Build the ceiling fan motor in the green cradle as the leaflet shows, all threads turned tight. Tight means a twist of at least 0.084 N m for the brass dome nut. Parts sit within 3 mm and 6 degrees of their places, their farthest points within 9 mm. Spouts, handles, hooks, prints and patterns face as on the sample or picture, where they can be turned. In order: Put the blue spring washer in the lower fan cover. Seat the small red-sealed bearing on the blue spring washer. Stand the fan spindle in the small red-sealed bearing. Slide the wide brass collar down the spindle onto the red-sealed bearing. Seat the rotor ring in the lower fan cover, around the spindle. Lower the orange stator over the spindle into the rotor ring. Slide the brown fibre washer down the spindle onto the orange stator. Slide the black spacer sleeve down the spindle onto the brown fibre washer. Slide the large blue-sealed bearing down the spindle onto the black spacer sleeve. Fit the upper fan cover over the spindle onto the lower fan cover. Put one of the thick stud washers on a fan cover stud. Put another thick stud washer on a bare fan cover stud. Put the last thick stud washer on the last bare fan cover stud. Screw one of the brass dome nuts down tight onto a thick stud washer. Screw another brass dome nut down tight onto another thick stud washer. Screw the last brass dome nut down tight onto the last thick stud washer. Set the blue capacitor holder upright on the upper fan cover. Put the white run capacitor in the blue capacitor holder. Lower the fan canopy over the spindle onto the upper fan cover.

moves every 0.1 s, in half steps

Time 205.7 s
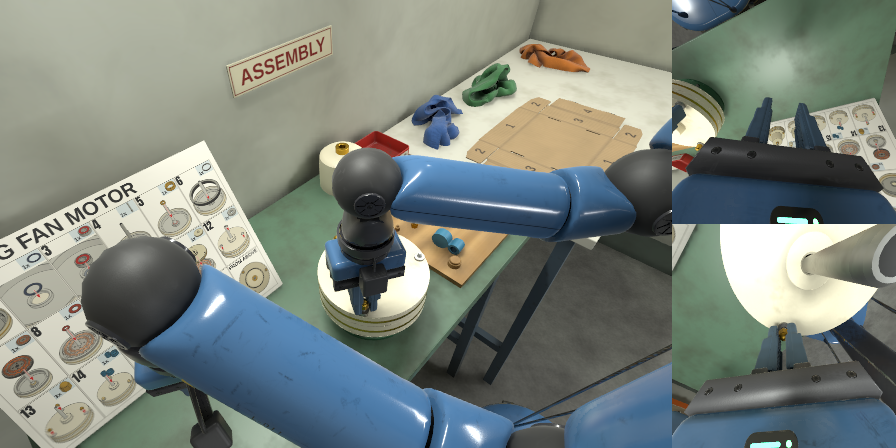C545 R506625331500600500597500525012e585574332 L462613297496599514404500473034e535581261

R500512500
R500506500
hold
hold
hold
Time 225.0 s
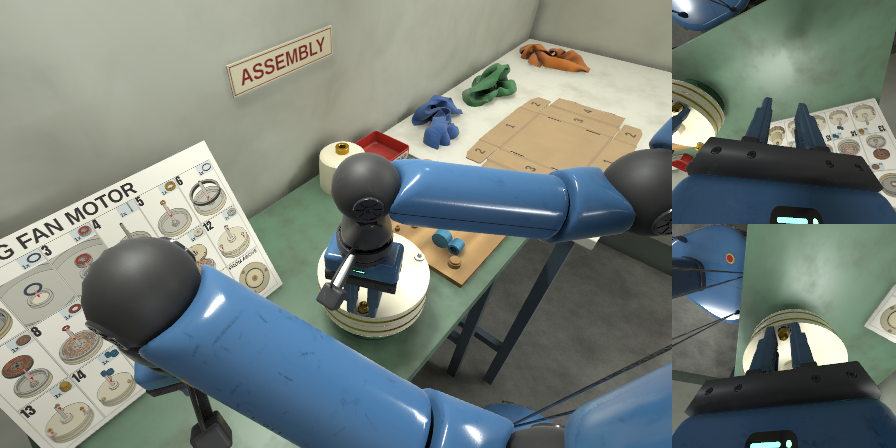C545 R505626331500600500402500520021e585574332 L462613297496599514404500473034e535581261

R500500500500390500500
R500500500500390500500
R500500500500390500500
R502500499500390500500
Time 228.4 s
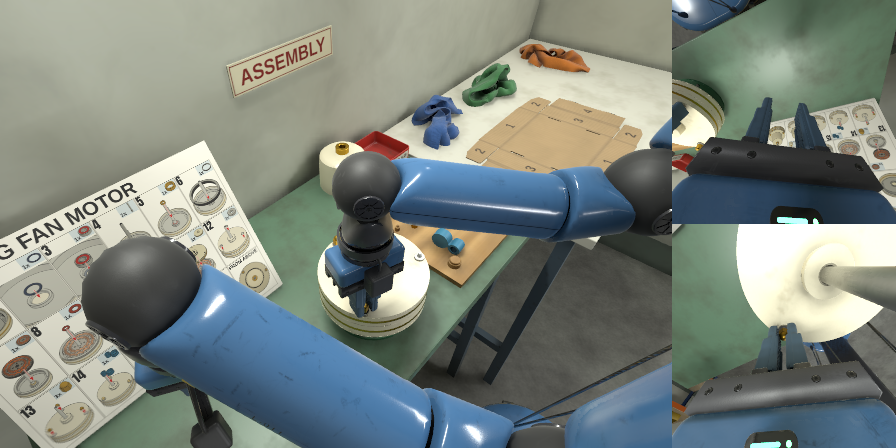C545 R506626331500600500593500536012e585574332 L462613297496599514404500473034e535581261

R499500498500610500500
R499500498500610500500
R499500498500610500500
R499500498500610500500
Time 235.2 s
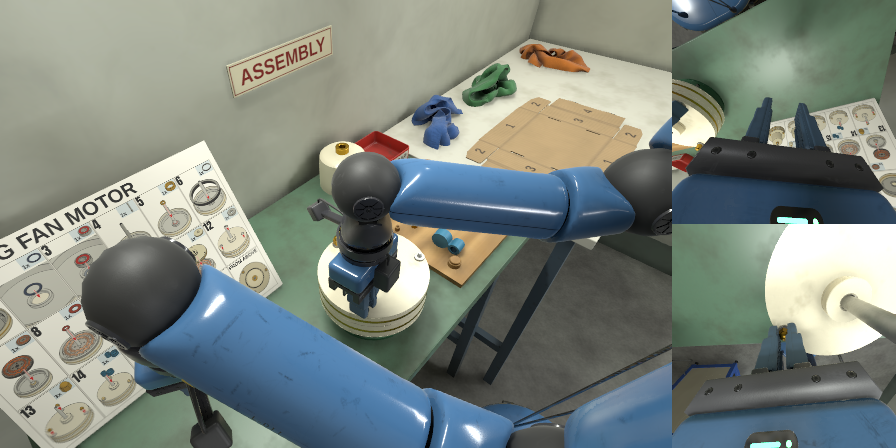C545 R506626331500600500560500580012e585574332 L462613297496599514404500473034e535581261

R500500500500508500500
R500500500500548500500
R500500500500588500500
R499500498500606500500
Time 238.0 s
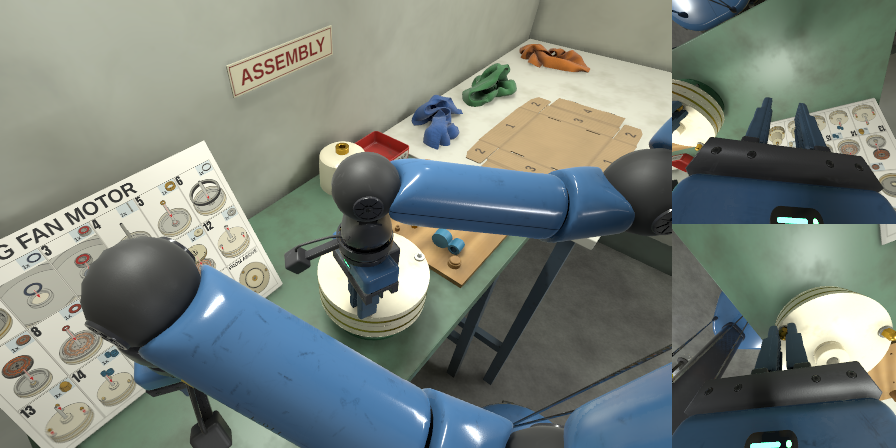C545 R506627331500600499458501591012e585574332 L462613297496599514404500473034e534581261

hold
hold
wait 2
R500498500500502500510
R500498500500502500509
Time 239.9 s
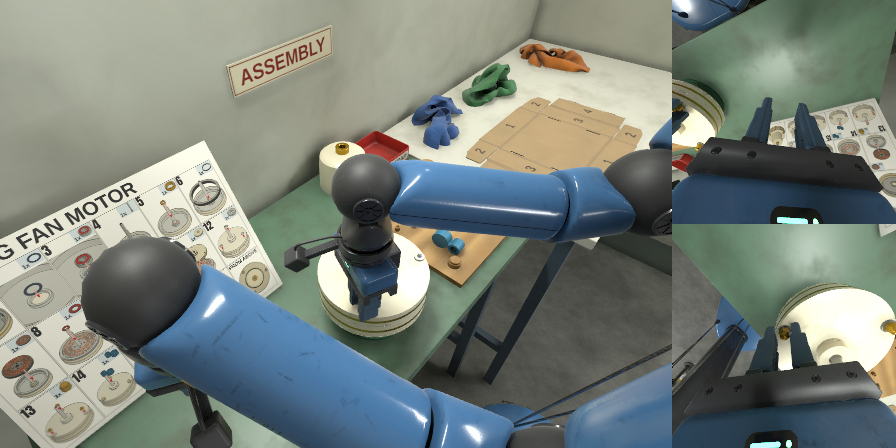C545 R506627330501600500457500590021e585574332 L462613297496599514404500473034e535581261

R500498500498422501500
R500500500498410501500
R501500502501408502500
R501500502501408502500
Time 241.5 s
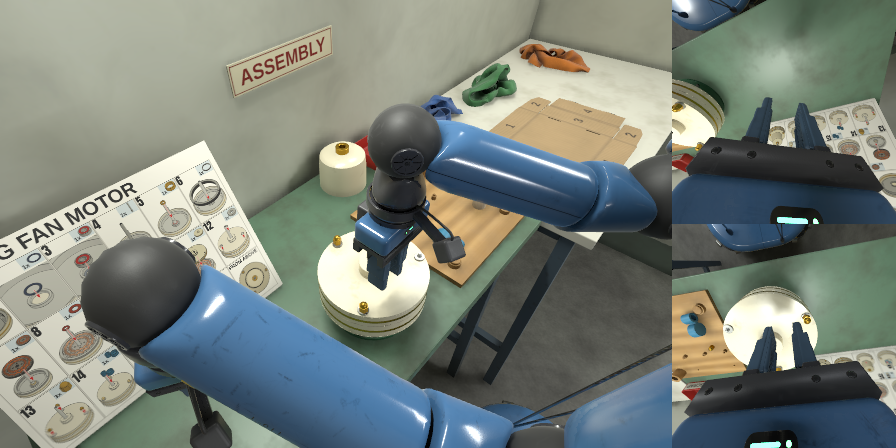C545 R515615337497600502435500424025e593577334 L462613297496599514404500473034e534581261

R543496539503464501500
R540500543503464501500
R537504548503464501500
R536508557500464500500
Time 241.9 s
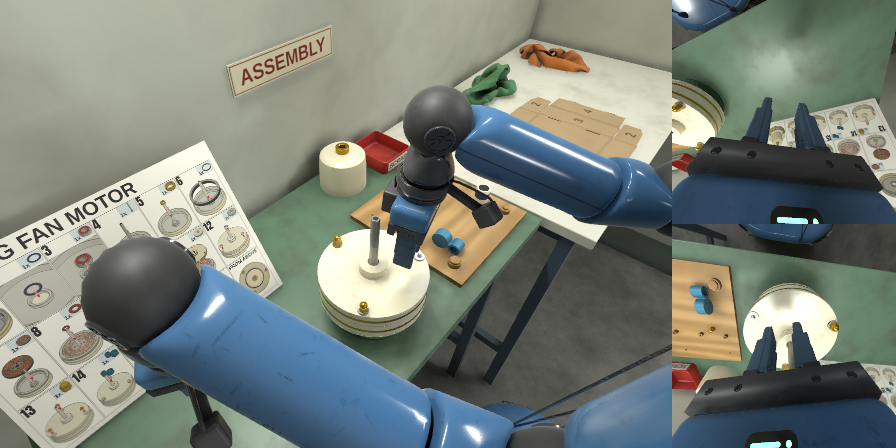C545 R524615348495600502458500409025e602580336 L462613297496599514404500473034e535581261

R534514566499464496500
R533520575500464496500
R530524580501464497500
R527526577499464498500
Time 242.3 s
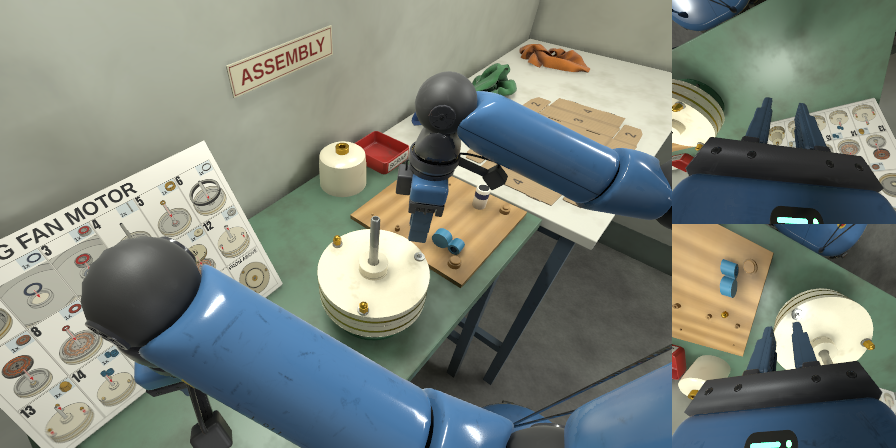C545 R531620364497600500485500401025e606580339 L462613297496599514404500473034e535581261

R525528572499464498500
R518530566502464499500
R516532560502462499500
R513532557502462499500
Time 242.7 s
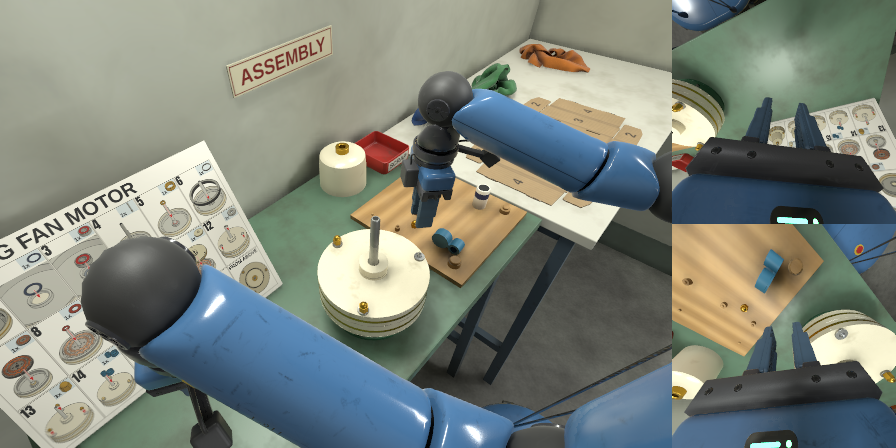C545 R535627379497600499513499401025e606580342 L462613297496599514404500473034e535581261

R510532554502464499500
R507534553501464497500
R506536551501464497500
R506538551504464499500
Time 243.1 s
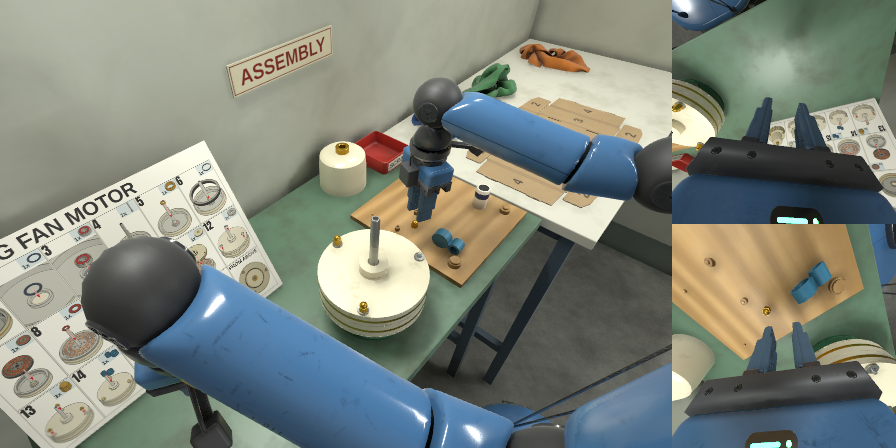C545 R536635390499600499540499408025e604579346 L462613297496599514404500473034e535581261

R507540547504466499500
R504538533502476499500
R503532518500486500500
R502518506
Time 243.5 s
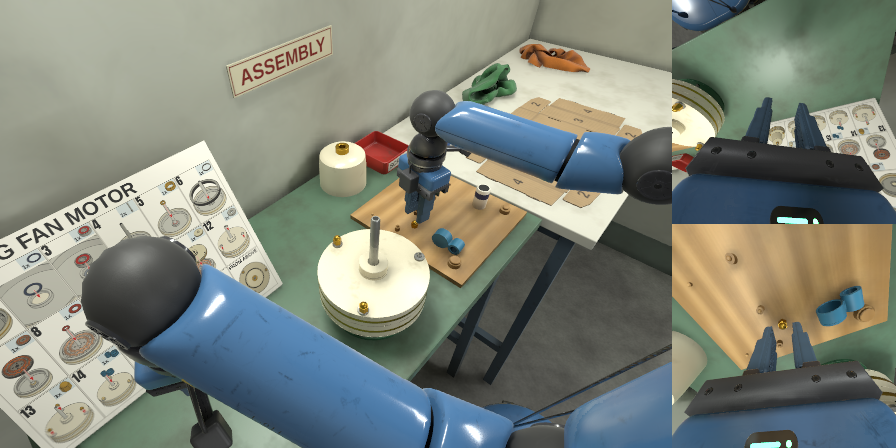C545 R537643397500600499554499416025e601578349 L462613297496599514404500473034e535581261

R501504502
R500500500502500499500
hold
hold
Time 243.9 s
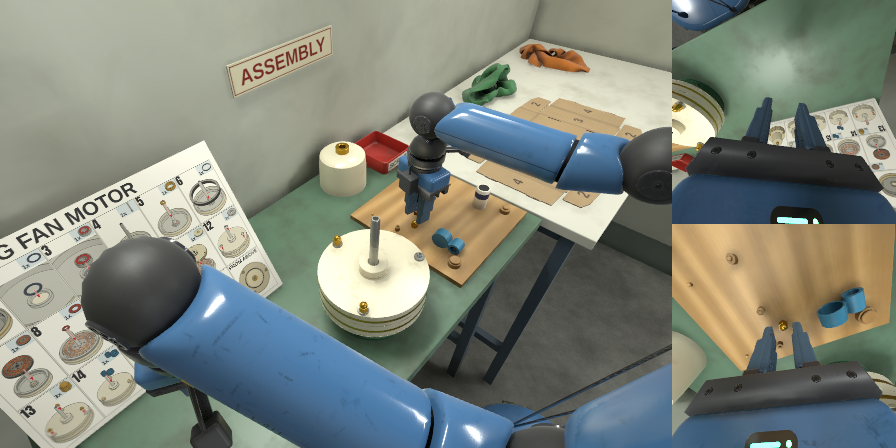C545 R537643397500600500554500416025e601578349 L462613297496599514404500473034e535581261

hold
R500516500500492500500
R498534501500486500500
R497534499
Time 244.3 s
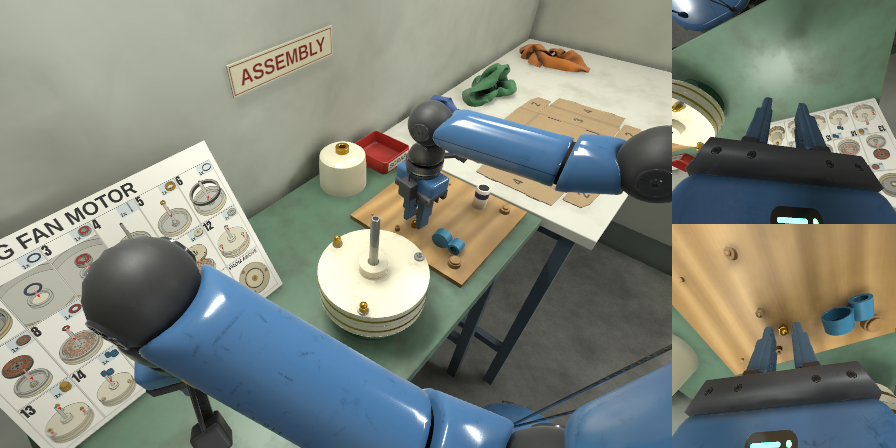C545 R537648397500600500559500419025e601578350 L462613297496599514404500473034e535581261

R499524498
R500514500
hold
hold
R502498499500500500475
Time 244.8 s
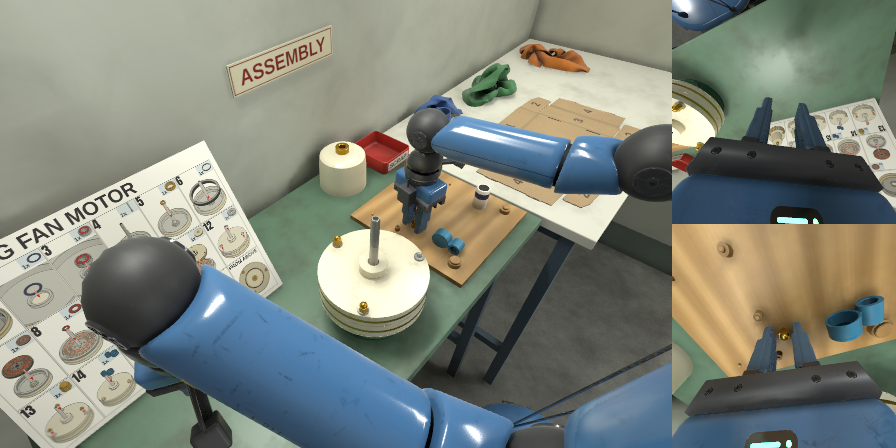C545 R537651397500600500559500419025e600577350 L462613297496599514404500473034e535581261

hold
hold
hold
hold
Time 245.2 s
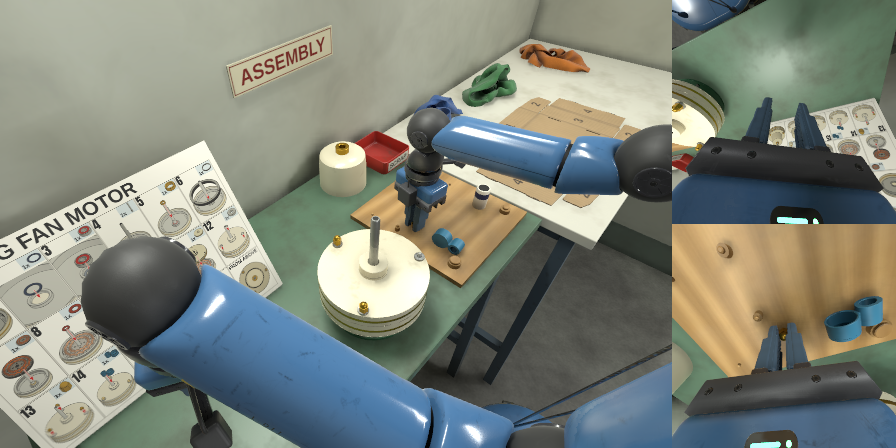C545 R537651397500600500559500419012e600578350 L462613297496599514404500473034e535581261

hold
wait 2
R500482496500496500500
R500464487500490500500
R499454468500480500500
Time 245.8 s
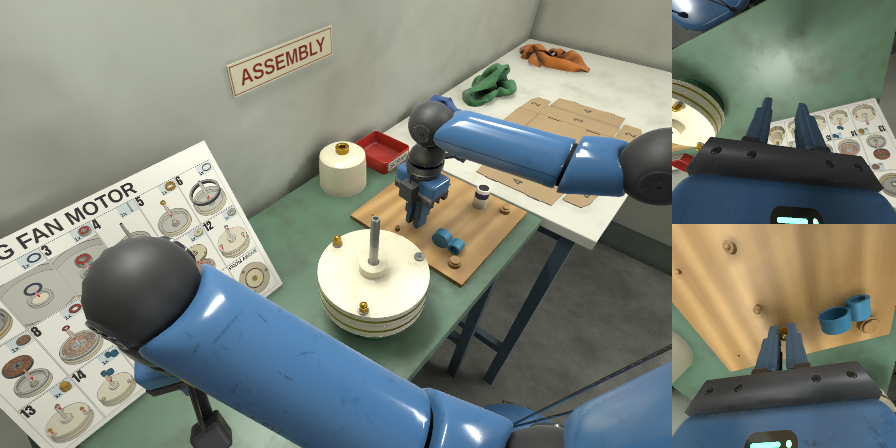C545 R537647396500600500562500422012e601578349 L462613297496599514404500473034e535581261

R499448451500470500500
R500448442500464500500
R497448441499462498500
R497452441499462498500
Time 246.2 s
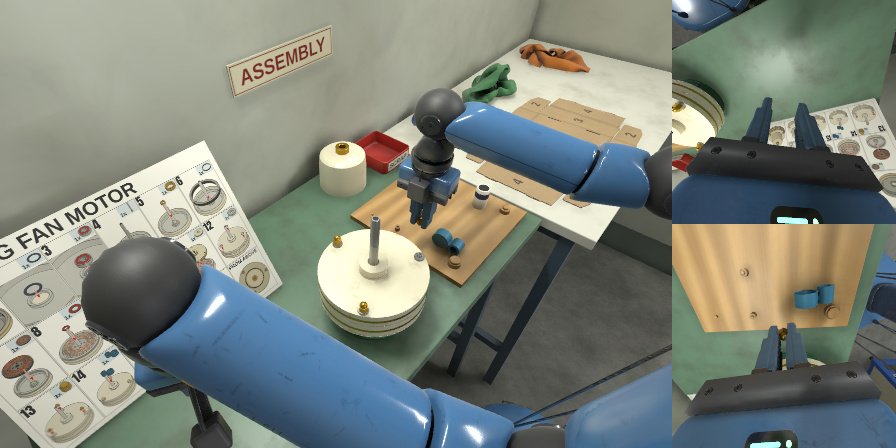C545 R536634382500600501582500443012e606580343 L462613297496599514404500473034e535581261

R495454442500462500500
R491458441498462501500
R487460443497462499500
R486462441499462498500
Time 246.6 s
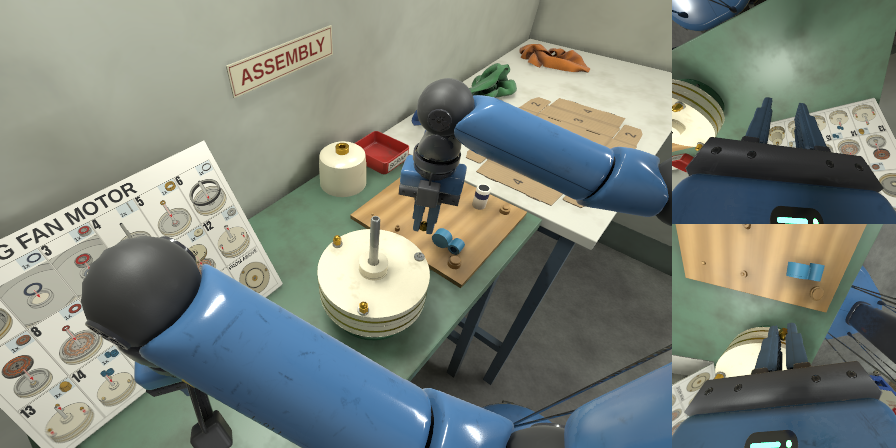C545 R534625369500600501595500469012e607580340 L462613297496599514404500473034e534581261

R484462442500462500500
R487466443498464501500
R488472447498468501500
R491490465500478500500
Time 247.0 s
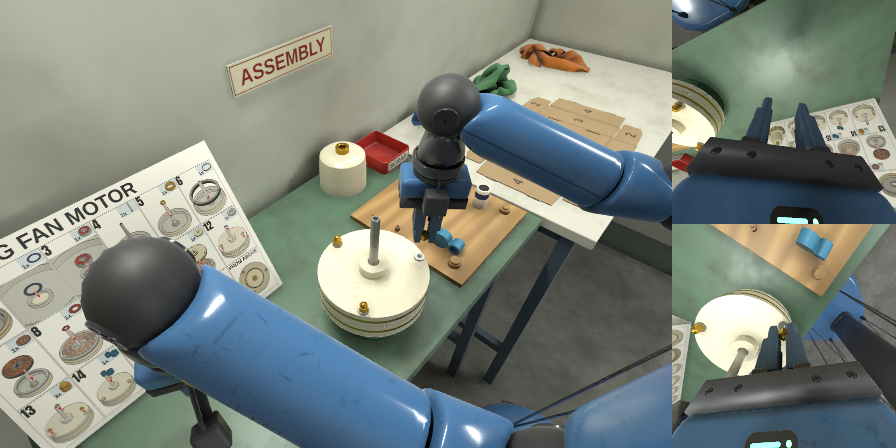C545 R531618357500600501600500495012e606580338 L462613297496599514404500473034e535581261

R496506482500488500500
hold
hold
R500500500
hold
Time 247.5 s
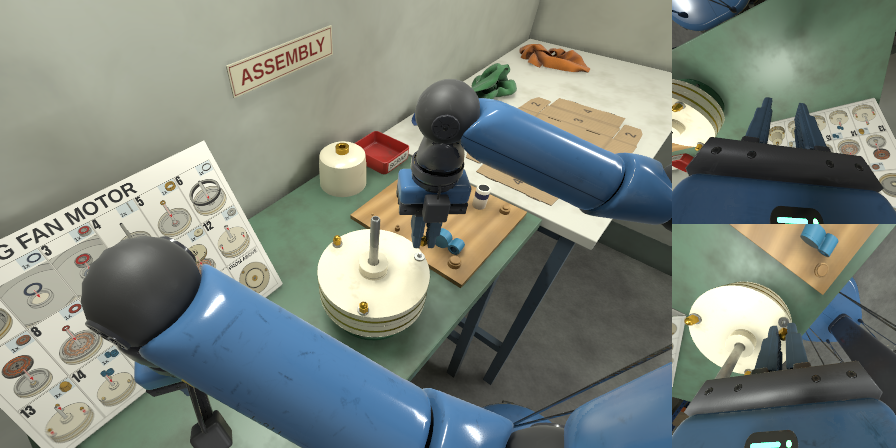C545 R531619356500600501600500498012e606580337 L462613297496599514404500473034e535581261

hold
R498512501
R498526501497500499500
R500528500
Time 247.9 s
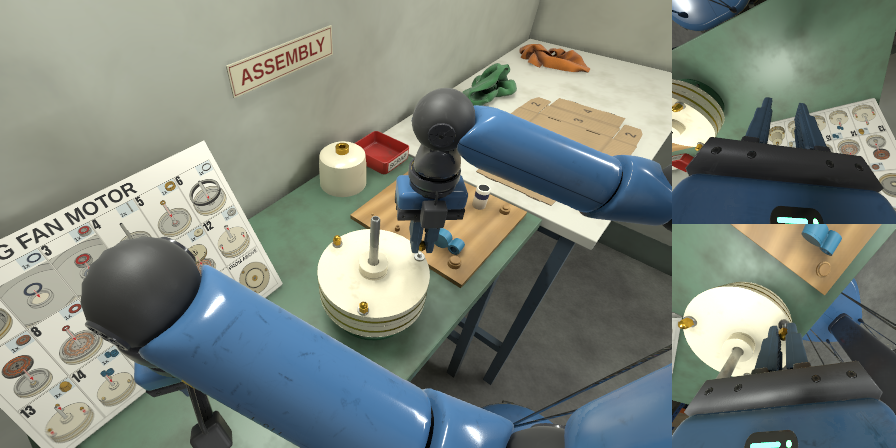C545 R531623356500600499600500498012e606580337 L462613297496599514404500473034e535581261

R500524500500500500500
R500518500
R500512500
R500506500
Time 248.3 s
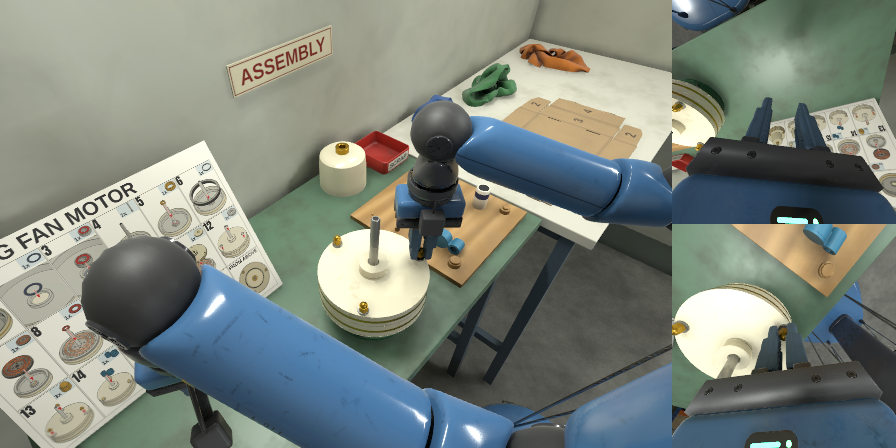C545 R531626356500600500600500498012e607581337 L462613297496599514404500473034e535581261

hold
hold
R500504500500546500500
R500504500500592500500
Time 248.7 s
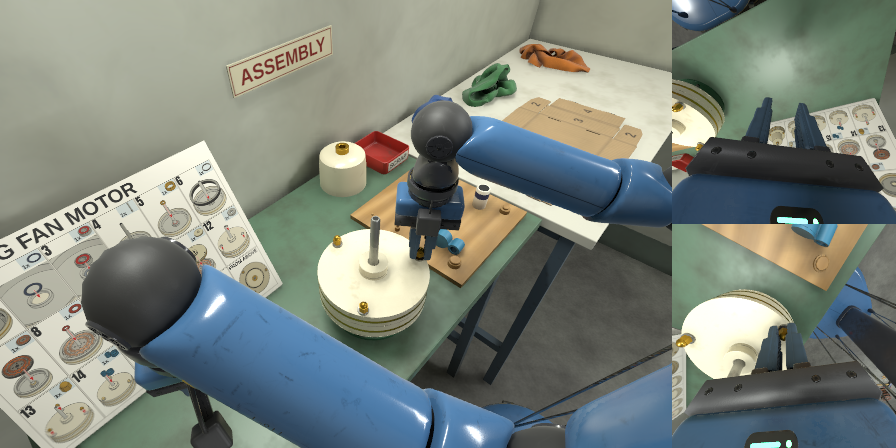C545 R531626356500600500597500474012e607581337 L462613297496599514404500473034e535581261

R500504500500610500500
R500504500500610500500
R500504500500610500500
R500502500500612500500
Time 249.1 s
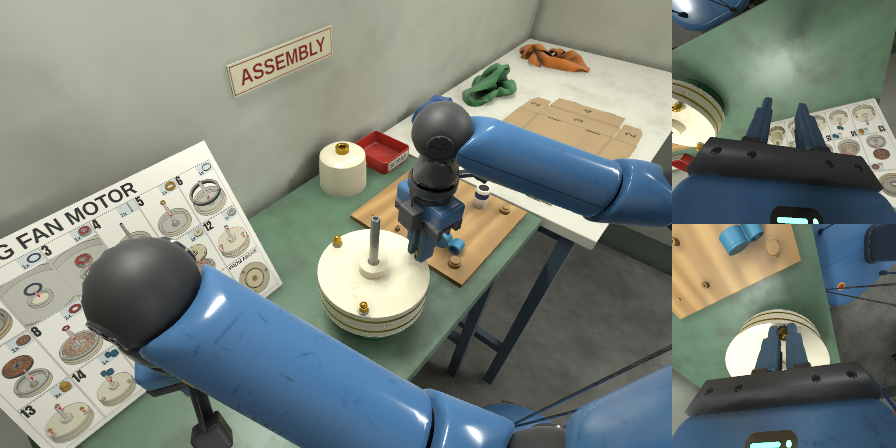C545 R531626356500600500546500411012e607581337 L462613297496599514404500473034e535581261

R500502500500612500500
R500502500500612500500
R500502500500610500500
R500502500500610500500
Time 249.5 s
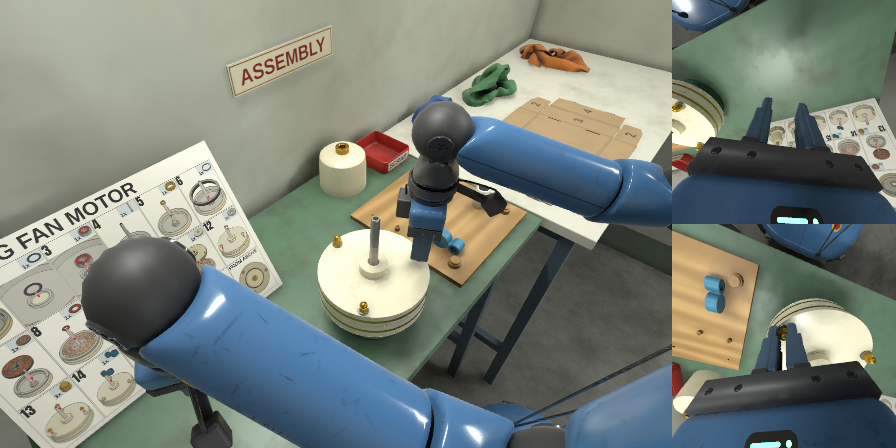C545 R531626356500600500465500406012e607581337 L462613297496599514404500473034e535581261

R500502500500610500500
R500502500500612500500
R500502500500612500500
R500502500500612500500
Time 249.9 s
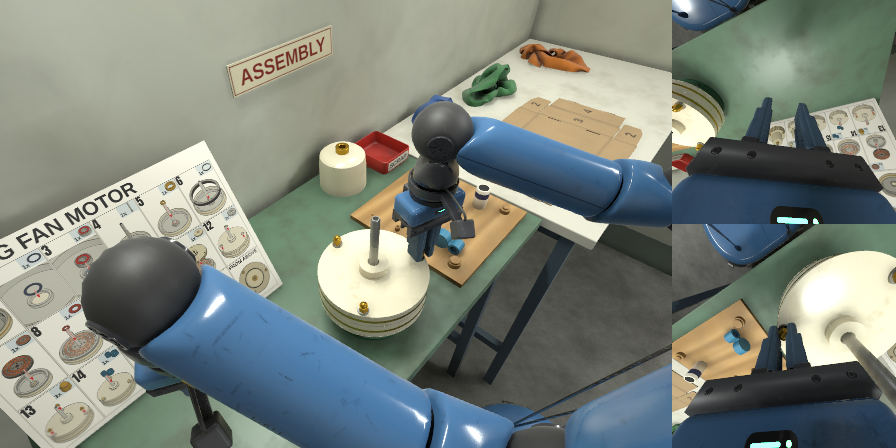C545 R531626356500600500407500464012e607581337 L462613297496599514404500473034e535581261

R500502500500610500500
R500502500500610500500
R500502500500612500500
R500502500500612500500
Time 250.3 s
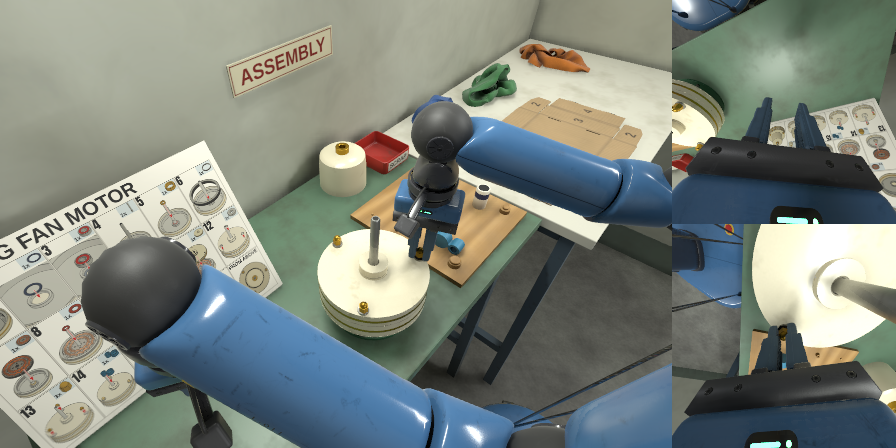C545 R531626356500600500411500545012e607581337 L462613297496599514404500473034e535581261

R500502500500610500500
R500502500500610500500
R500502500500606500500
R500502500500594500500
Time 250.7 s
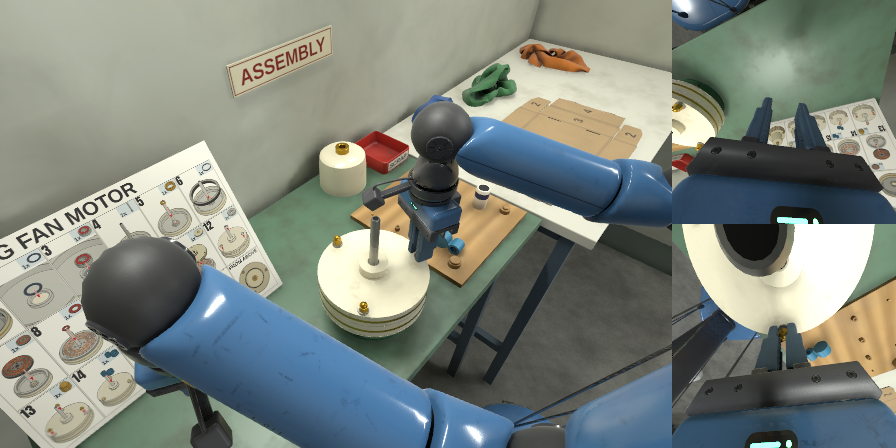C545 R531626356500600500470500595012e607581337 L462613297496599514404500473034e535581261

R500502500500558500500
hold
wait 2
R500502500500500500510
R500502500500500500509
